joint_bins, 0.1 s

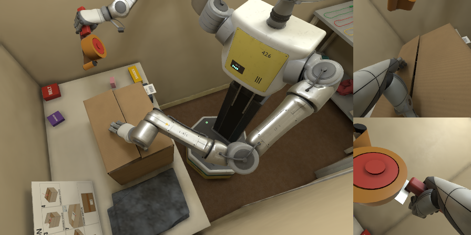R joints 99 129 -132 110 -40 -27 120, 488 -707 1250, 54 -48 -69, 76 -7 65, 0, tips 22 64 115, 22 42 73, 6 41 70, -10 39 65. L joints 68 9 -60 78 67 -61 -7, 631 -211 1043, 1 -1 -100, -18 98 -2, 104, tips 6 39 115, 24 -143 111, 6 -143 112, -11 -143 108. Torso joints 863. Base. Camera 770 172 1886, -37 -32 -87, -69 73 2

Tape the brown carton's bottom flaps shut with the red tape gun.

122 125 131 123 98 124 149 1 128 128 128 128 128 128 128 128 128 128 128 128 128 128 128 128 128 128 128 255 128 128 128 128 128 128 128 128 128 128 128 128 127 128 128 128
